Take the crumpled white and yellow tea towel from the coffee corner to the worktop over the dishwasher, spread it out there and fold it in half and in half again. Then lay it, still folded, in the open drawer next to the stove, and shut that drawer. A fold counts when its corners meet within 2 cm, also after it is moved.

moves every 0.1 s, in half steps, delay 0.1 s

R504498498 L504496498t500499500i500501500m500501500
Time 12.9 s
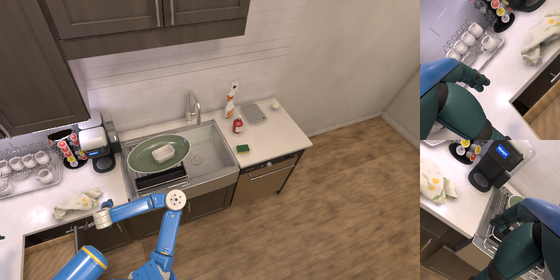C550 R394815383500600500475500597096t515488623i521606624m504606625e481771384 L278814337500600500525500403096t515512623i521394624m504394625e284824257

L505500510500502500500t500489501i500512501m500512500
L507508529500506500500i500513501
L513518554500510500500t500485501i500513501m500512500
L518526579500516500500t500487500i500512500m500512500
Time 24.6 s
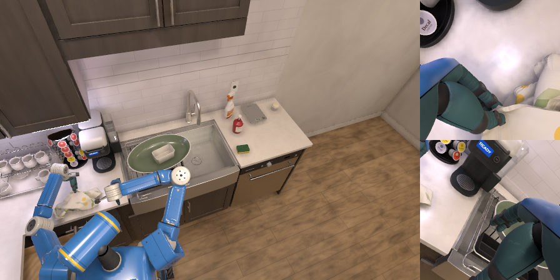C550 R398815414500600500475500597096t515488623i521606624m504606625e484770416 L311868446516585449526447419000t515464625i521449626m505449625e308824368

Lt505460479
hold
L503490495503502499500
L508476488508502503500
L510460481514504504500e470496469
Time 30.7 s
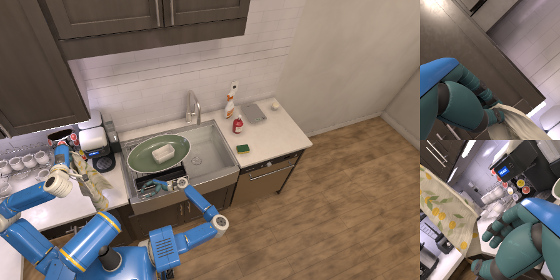C550 R431830423429509430430500571030t515524624i521569625m504569625e536833378 L364723415477571566523570433000t516462624i522447626m506448626e311750351

hold
hold
hold
hold
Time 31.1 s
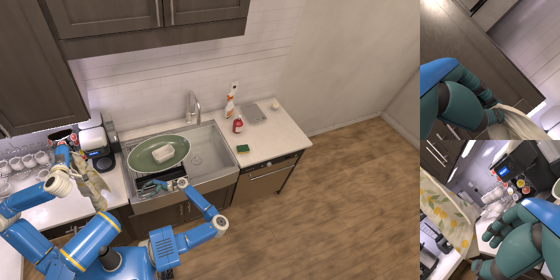C550 R431830423429509430430500571030t515524624i521569625m504569625e536833378 L364723415477571566523570433000t516462624i522447626m506448626e311750351

hold
hold
Li496529485
hold
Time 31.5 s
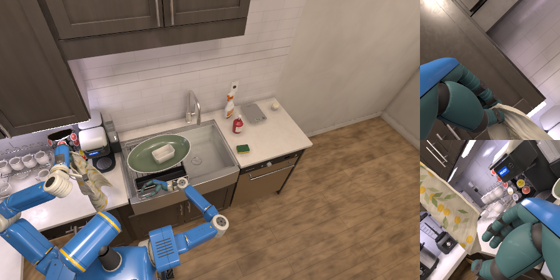C550 R431830423429509430430500571030t515524624i521569625m504569625e536833378 L364723415477571566523570433000t516462624i522447626m506448626e311750351

hold
hold
hold
hold
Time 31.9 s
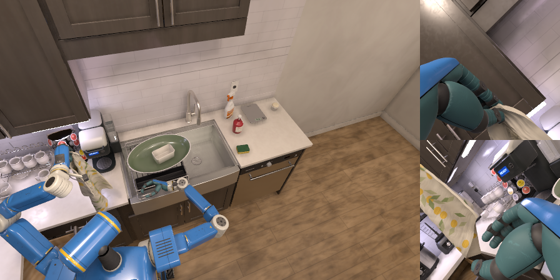C550 R431830423429509430430500571030t515524624i521569625m504569625e536833378 L364723415477571566523570433000t516462624i522447626m506448626e311750351

hold
hold
hold
hold
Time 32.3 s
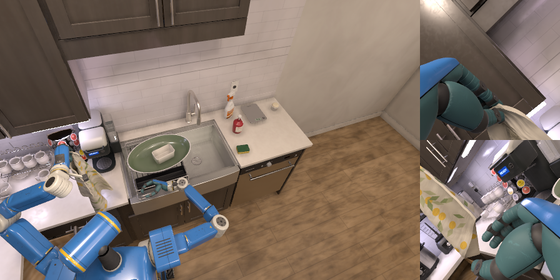C550 R431830423429509430430500571030t515524624i521569625m504569625e536833378 L364723415477571566523570433000t516462624i522447626m506448626e311750351

hold
B500498500
B501495500
R499498497 B501491501
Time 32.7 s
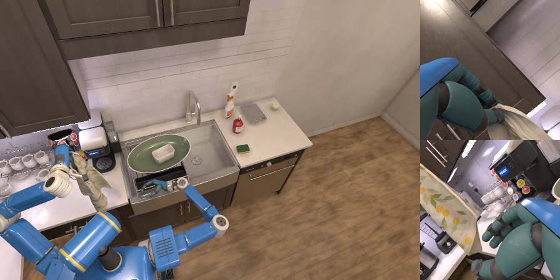C550 R431830423429509430430500571030t515524624i521569625m504569625e537833378 L364723415477571566524570433000t516462624i522447626m506448626e311750351

B501486501
B502483501
B503479501
B503476501
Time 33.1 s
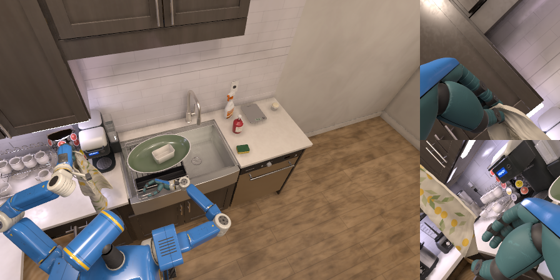C550 R435830425429509430430500571030t515524624i521569625m504569625e542833380 L367723416477571566524570433000t516462624i522447626m506448626e316750352

B503472502
B503469502
B504466502
B504463503
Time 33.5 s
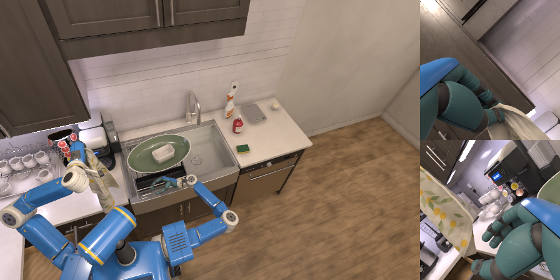C550 R446830430429509430429500571030t515524624i521569625m504569625e553833385 L379723421476571566524570433000t516462624i522447626m506448626e327750356

B505459503
B505456503
B505453503
B505450503
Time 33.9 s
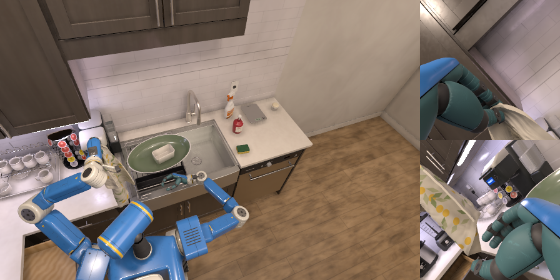C550 R462830436430509429429500570030t515524624i521569625m504569625e569833393 L394723427476571566525570433000t516462624i522447626m506448626e343750362

B506447503
B507445503
B507442504
B507440504
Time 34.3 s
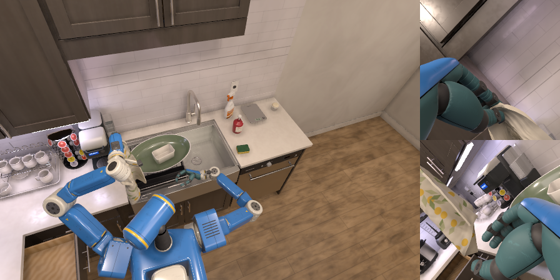C550 R482830445431509428428500570030t515524624i521569625m504569625e590833403 L415723435475571566525570434000t516462624i522447626m506448626e365750370

B507438504
B507436504
B507435504
B508433504
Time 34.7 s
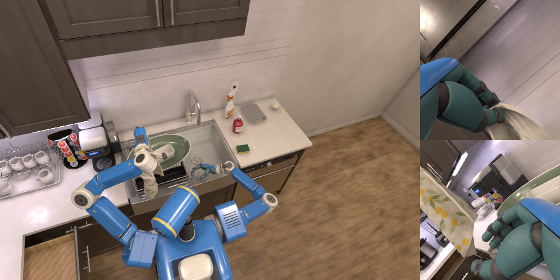C550 R507830456432509428427500569030t515524624i521569625m504569625e614833415 L440723445474571566526570434000t516462624i522447626m506448626e390750379

B508430504
B508429505
B508428505
B509428504
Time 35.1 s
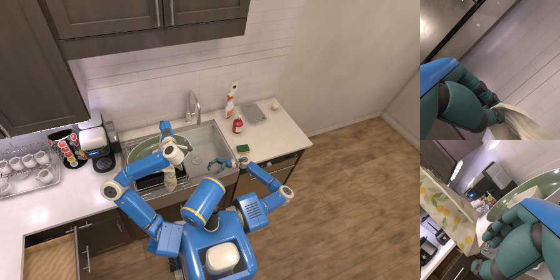C550 R533830468433509427426500568030t515524624i521569625m504569625e641833428 L466723456474571565527570434000t516462624i522447626m506448626e417750390

B509426504
B508427505
B508426505
B509425505
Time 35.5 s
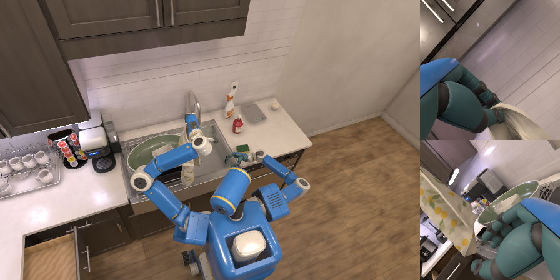C550 R562831482434509426425500567030t515524624i521569625m504569625e670833443 L495723469472571565528570435000t516462624i522447626m506448626e446750401

B509425505
B509427504
B508427504
B508426505
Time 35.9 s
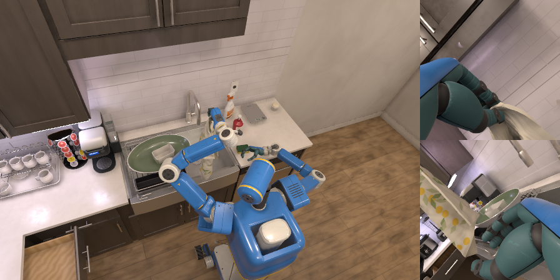C550 R590831496435509425424500566030t515524624i521569625m504569625e699833459 L524723482471571564529570435000t516462624i522447626m506448626e476750414

B508427505
B509429504
B508431504
B508432505
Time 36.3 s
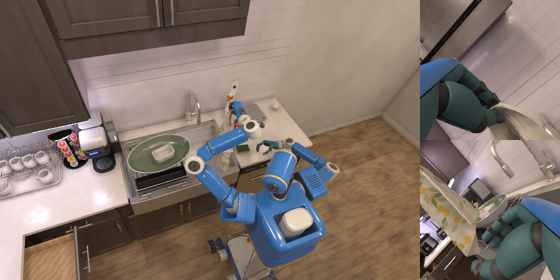C550 R618830511436509424424500564030t515524624i521569625m504569625e727833475 L552723496471571564530570435000t516462624i522447626m506448626e505750427

B508432505
B508434504
B507436504
B507439504
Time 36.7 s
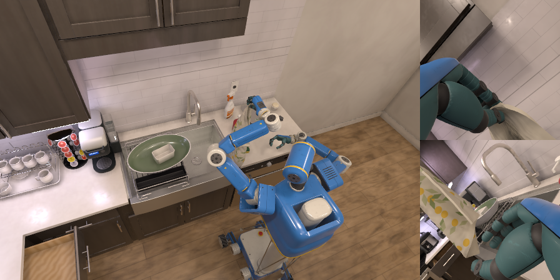C550 R643831524437509423423500563030t515524624i521569625m504569625e753833490 L577723508470571564531570436000t516462624i522447626m506448626e532750439

B507440504
B507443503
B506445503
B506448503
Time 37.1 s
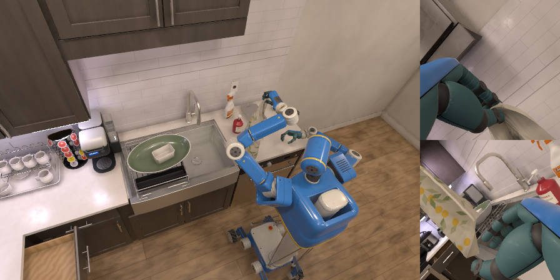C550 R666831537438509422422500562030t515524624i521569625m504569625e776833504 L600723520469571563531570436000t516462624i522447626m506448626e555750450

B505450503
B505453503
B505456503
B505460503
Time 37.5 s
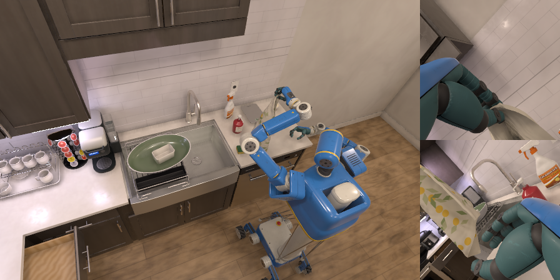C550 R684831547439509422421500562030t515524624i521569625m504569625e795833515 L619723530468571563532570436000t516462624i522447626m506448626e574750459

B504463503
B504467502
B504470502
B503473502
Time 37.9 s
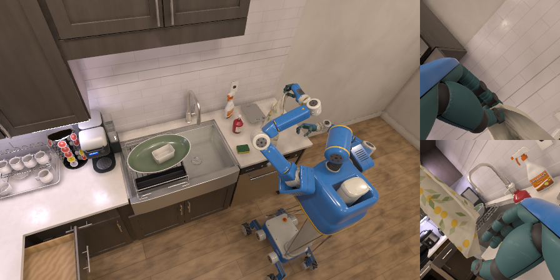C550 R698831555439509421421500561030t515524624i521569625m504569625e809833524 L633723538468571563532570437000t516462624i522447626m506448626e589750466

B502476501
B502480501
B502484501
B501488501
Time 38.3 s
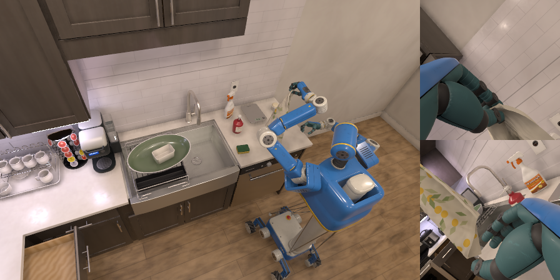C550 R707831560440509421421500561030t515524624i521569625m504569625e818833530 L642723542468571562533570437000t516462624i522447626m506448626e598750471

B501492500
B501495500
hold
hold
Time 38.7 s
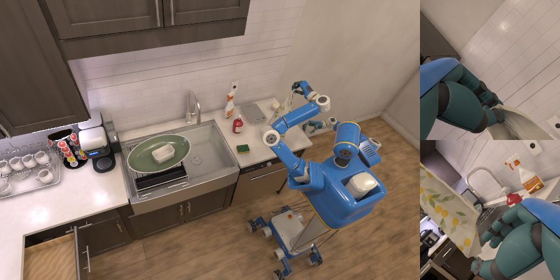C550 R711831562440509421420500561030t515524624i521569625m504569625e821833532 L645723544467571562533570437000t516462624i522447626m506448626e601750473

hold
hold
hold
hold
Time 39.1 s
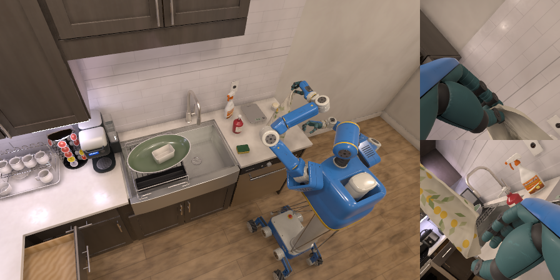C550 R710830562440509421420500561030t515524624i521569625m504569625e821833532 L645723544468571562533570437000t516462624i522447626m506448626e602750473

hold
hold
hold
hold
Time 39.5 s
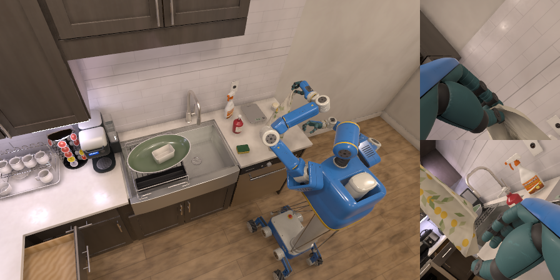C550 R710831562440509421420500561030t515524624i521569625m504569625e821833532 L645723544467571562533570437000t516462624i522447626m506448626e602750473

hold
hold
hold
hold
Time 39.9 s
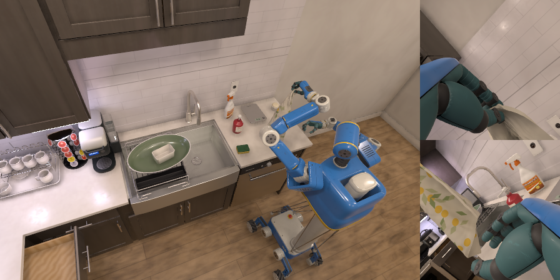C550 R710831562440509421420500561030t515524624i521569625m504569625e821833532 L645723544468571562533570437000t516462624i522447626m506448626e602750473

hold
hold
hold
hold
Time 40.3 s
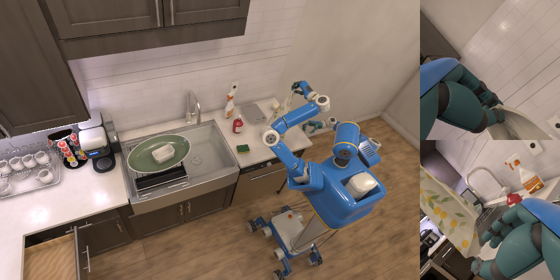C550 R710831562440509421420500561030t515524624i521569625m504569625e821833532 L645723544468571562533570437000t516462624i522447626m506448626e602750473

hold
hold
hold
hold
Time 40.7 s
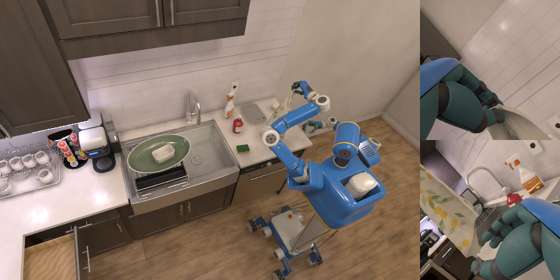C550 R710831562440509421420500561030t515524624i521569625m504569625e821833532 L645723544468571562533570437000t516462624i522447626m506448626e602750473

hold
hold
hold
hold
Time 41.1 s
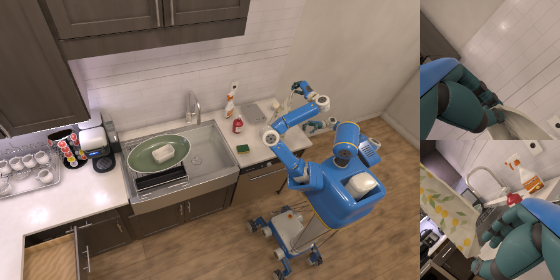C550 R710831562440509421420500561030t515524624i521569625m504569625e821833532 L645723544468571562533570437000t516462624i522447626m506448626e602750473

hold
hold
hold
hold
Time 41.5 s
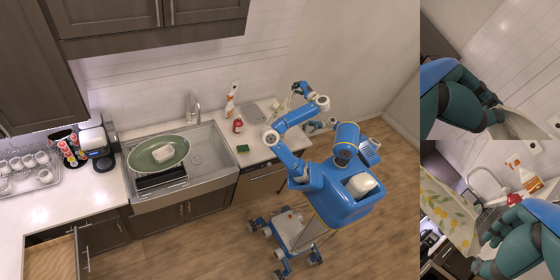C550 R710831562440509421420500561030t515524624i521569625m504569625e821833532 L645723544468571562533570437000t516462624i522447626m506448626e602750473

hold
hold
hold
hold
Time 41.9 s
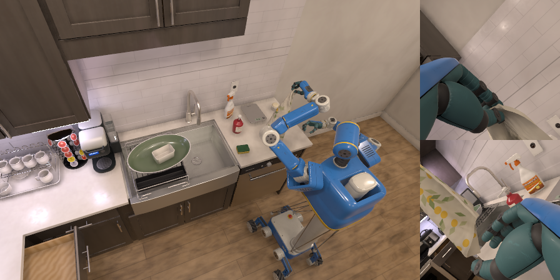C550 R710831562440509421420500561030t515524624i521569625m504569625e821833532 L645723544468571562533570437000t516462624i522447626m506448626e602750473

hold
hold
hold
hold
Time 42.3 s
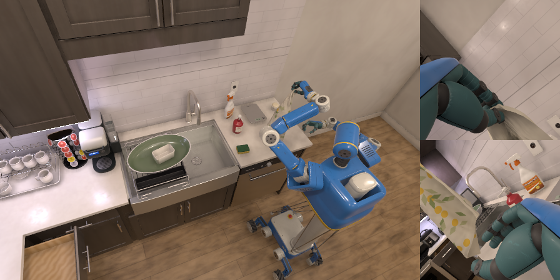C550 R710831562440509421420500561030t515524624i521569625m504569625e821833532 L645723544468571562533570437000t516462624i522447626m506448626e602750473

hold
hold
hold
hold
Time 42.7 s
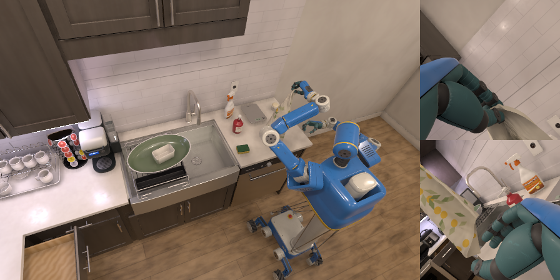C550 R710831562440509421420500561030t515524624i521569625m504569625e821833532 L645723544468571562533570437000t516462624i522447626m506448626e602750473

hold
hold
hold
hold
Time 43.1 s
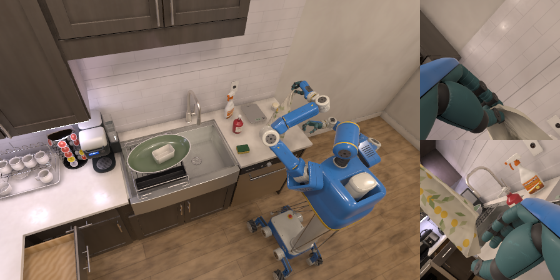C550 R710831562440509421420500561030t515524624i521569625m504569625e821833532 L645723544468571562533570437000t516462624i522447626m506448626e602750473

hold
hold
R488496497500508500500e498512496
R473494497500516500500e497522491
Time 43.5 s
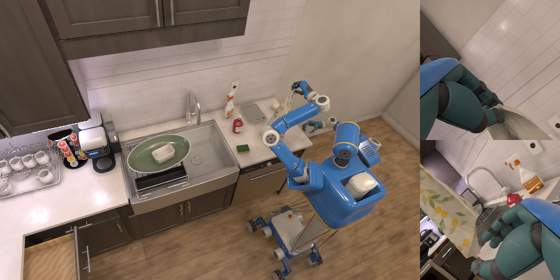C550 R710831562439509421421500561030t515524624i521569625m504569625e821833532 L645723544468571562533570437000t516462624i522447626m506448626e602750473

R460492495500526500500e496524488
R450490496500532500500e498516492
R445490497500536500500e502498501
R443490496500536500500
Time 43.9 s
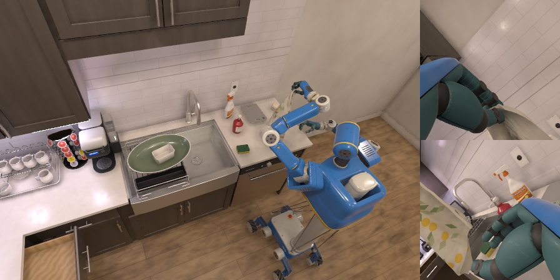C550 R701830563426508433433500574030t515524624i521569625m504570625e821836530 L645723544467571562533570437000t516462624i522447626m506448626e602750473

R441490495501536498500
R442488493500534500500
R449488493502530501500
R460488495501528503500
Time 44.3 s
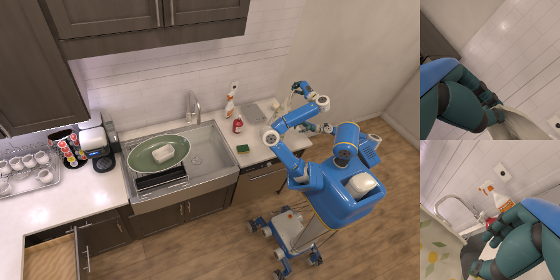C550 R689828563412509453452501588030t515524624i521569625m504570625e821826536 L645723544467571562533570437000t516462624i522447626m506448626e602750473

R467490500502526501500
R461492501500530500500
R452494500501532498500
R454496496499530497500
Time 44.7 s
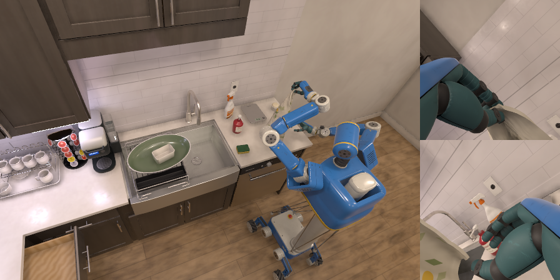C550 R681826564405507471470499596030t515524624i521569625m504570625e814806547 L645723544467571562533570437000t516462624i522447626m506448626e602750473

R464498496499522497500
R481496497499512497500
hold
hold
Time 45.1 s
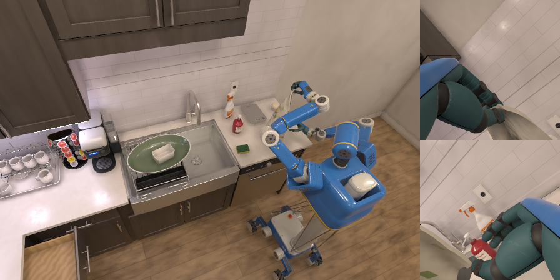C550 R674826564402509483483500599030t515524624i521569625m504570625e805805555 L645723544468571562533570437000t516462624i522447626m506448626e602750473

hold
hold
hold
R499498497
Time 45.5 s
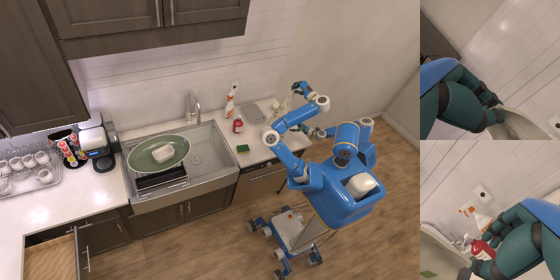C550 R675826564402509483483500599030t515524624i521569625m504570625e804804555 L645723544468571562533570437000t516462624i522447626m506448626e602750473

hold
hold
hold
hold
hold
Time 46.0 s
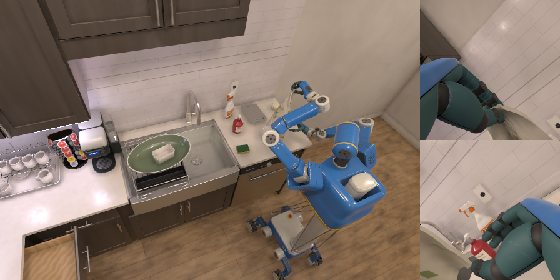C550 R675826564402509483483500599030t515524624i521569625m504570625e804804555 L645723544468571562533570437000t516462624i522447626m506448626e602750473

hold
hold
hold
R486498496
R471500493
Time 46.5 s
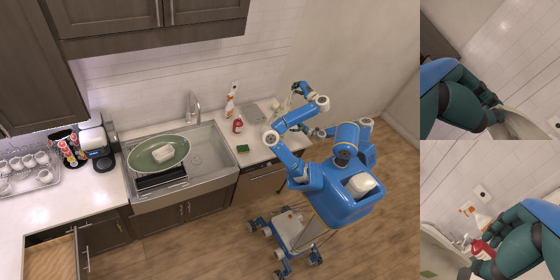C550 R675826564402509483483500599030t515524624i521569625m504570625e804804555 L645723544468571562533570437000t516462624i522447626m506448626e602750473

R461502491e456512524
R459502490e451510523
R457500489e450512522
R459500490e454512520
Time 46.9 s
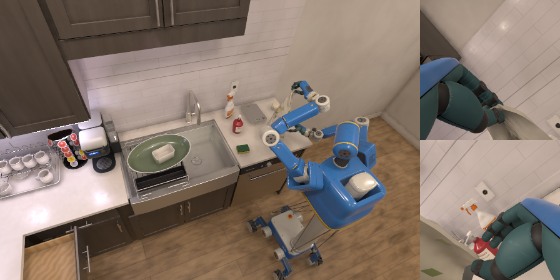C550 R668827563402509483483500599030t515524624i521569625m504570625e797806559 L645723544468571562533570437000t516462624i522447626m506448626e602750473

R463500490e457508518
R469500492
R482500495
hold
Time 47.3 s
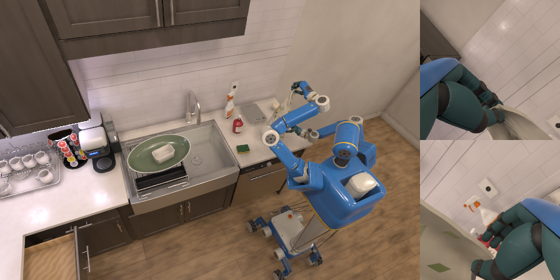C550 R660827561402509483483500599030t515524624i521569625m504570625e789808563 L645723544468571562533570437000t516462624i522447626m506448626e602750473

hold
R502496497
hold
hold
hold
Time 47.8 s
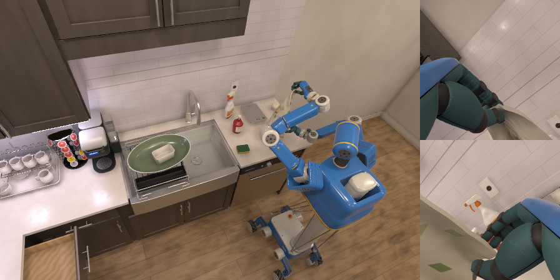C550 R659827561402509483483500599030t515524624i521569625m504570625e788808563 L645723544468571562533570437000t516462624i522447626m506448626e602750473

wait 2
Rt500501500i500499500m500499500
Rt500505500i500495500m500495500
hold
Ri500495500m500495500
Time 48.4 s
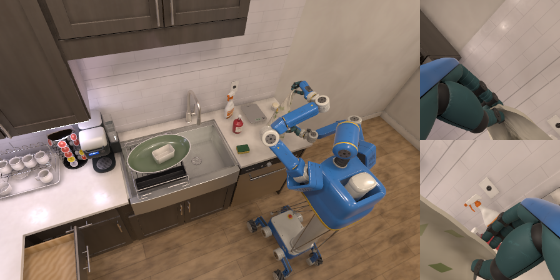C550 R659827561402509483483500599028t515525624i521568625m504568625e788808563 L645723544468571562533570437000t516462624i522447626m506448626e602750473

Rt500504500i500495500m500495500
Ri500495500m500495500
Rt500503500i500495500m500495500
Rt500503500i500495500m500495500
